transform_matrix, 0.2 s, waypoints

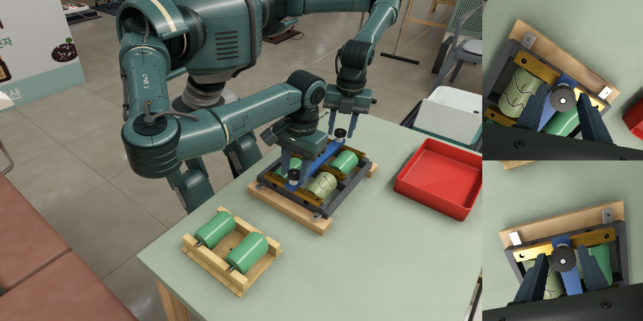R 385 -122 105, 0 0 -100, -100 1 0, 39. L 382 103 105, 0 0 -100, 92 38 0, 39. Base. Camera 672 -632 600, -52 59 -62, 75 66 -1
right matrix: -0.009 -1.000 0.001 0.385 -1.000 0.009 -0.004 -0.122 0.004 -0.001 -1.000 0.105; gripper: 0.039
left matrix: -0.381 0.924 0.005 0.382 0.924 0.381 -0.002 0.103 -0.003 0.004 -1.000 0.105; gripper: 0.039
base: 0.000 0.000 0.000

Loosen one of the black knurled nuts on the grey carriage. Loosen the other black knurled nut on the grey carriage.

right matrix: -0.008 -1.000 0.002 0.385 -1.000 0.008 -0.003 -0.122 0.003 -0.002 -1.000 0.105
left matrix: -0.381 0.924 0.005 0.382 0.924 0.381 -0.002 0.103 -0.003 0.004 -1.000 0.106
